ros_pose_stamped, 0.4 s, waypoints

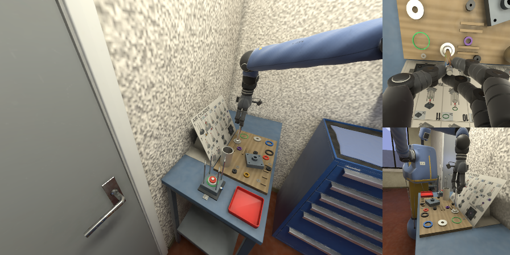R 916 -139 174, 1 0 -100, -93 36 -1, 0, tips 0 -11 175, 15 18 178, -15 3 175. Base. Camera 145 13 618, 81 17 -56, 20 -98 0
pose: {position: {x: 0.9164, y: -0.1391, z: 0.1739}, orientation: {x: -0.565, y: 0.825, z: -0.004, w: 0.003}}
gripper: {position: 0.0000}
thumb: {thumb_x: 0.0000, thumb_y: -0.0109, thumb_z: 0.1755}
index: {index_x: 0.0152, index_y: 0.0182, index_z: 0.1779}
middle: {middle_x: -0.0152, middle_y: 0.0026, middle_z: 0.1745}
base: {forward: 0.0000, left: 0.0000, turn_left: 0.000}

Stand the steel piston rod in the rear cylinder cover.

pose: {position: {x: 0.9155, y: -0.1397, z: 0.1776}, orientation: {x: -0.565, y: 0.825, z: -0.005, w: 0.003}}
thumb: {thumb_x: 0.0000, thumb_y: 0.0000, thumb_z: 0.1706}
index: {index_x: 0.0152, index_y: 0.0043, index_z: 0.1730}
middle: {middle_x: -0.0152, middle_y: -0.0002, middle_z: 0.1734}
